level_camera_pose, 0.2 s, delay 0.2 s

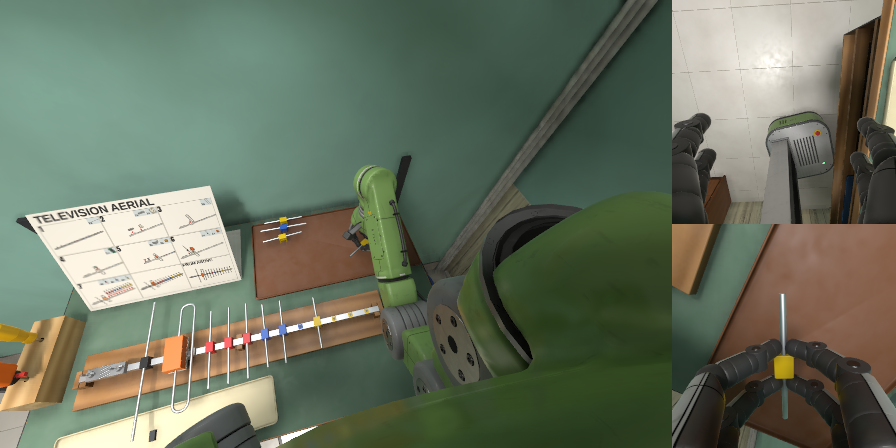R 88 678 407, 1 100 1, -71 0 71, 2, tips 19 -9 146, 18 9 146, -18 9 146, -18 -9 146. L -484 625 -311, 0 100 0, -15 0 99, 126, tips 18 74 147, 18 -74 147, -18 -74 147, -18 74 147. Base. Head -25 55. Camera 759, 0 82 57, 100 0 0
R522669352501600501429500571002t500500500i500500500m500500500r500500500 L379656172500600500485500599126t500500500i500500500m500500500r500500500 B500500500 E500500

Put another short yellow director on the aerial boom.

R509668329500600500404500526000t499504498i500494497m500495498r500506497
